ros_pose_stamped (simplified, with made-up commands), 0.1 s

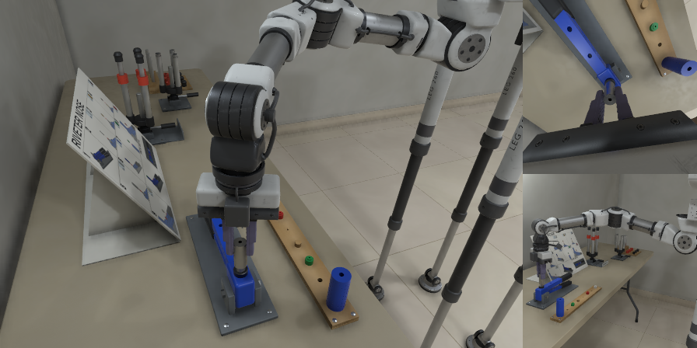R 793 318 900, 0 0 -100, -97 25 0, 20. Base. Camera 856 709 1293, -20 -81 -55, -97 22 2
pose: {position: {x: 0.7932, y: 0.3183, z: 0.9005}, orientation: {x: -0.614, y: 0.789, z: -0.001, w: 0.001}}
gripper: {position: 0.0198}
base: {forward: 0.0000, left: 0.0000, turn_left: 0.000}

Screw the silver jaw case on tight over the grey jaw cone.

pose: {position: {x: 0.7934, y: 0.3184, z: 0.8996}, orientation: {x: -0.380, y: 0.925, z: 0.002, w: 0.003}}
gripper: {position: 0.0110}
